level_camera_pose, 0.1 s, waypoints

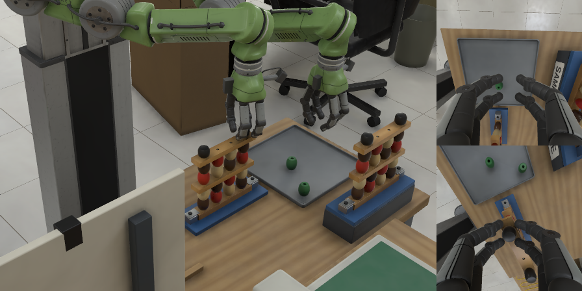R 79 829 1275, 0 100 0, 35 0 -94, 18, tips 19 -17 147, 18 17 147, -18 17 146, -18 -17 147. L 276 880 1401, 0 100 0, 68 0 -74, 22, tips 19 19 147, 18 -19 146, -18 -19 147, -18 19 146. Base. Camera 1019, 1 57 82, 100 -3 0
R520707569500600500535500406018t500500500i500500500m500500500r500500500 L569720600500600500568500426022t500500500i500500500m500500500r500500500 B500500500

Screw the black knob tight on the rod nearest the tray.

R520707569500600500544500410019i500501500m500501501 L569720600500600500568500427021t500499500i500501500m500501500r500499500
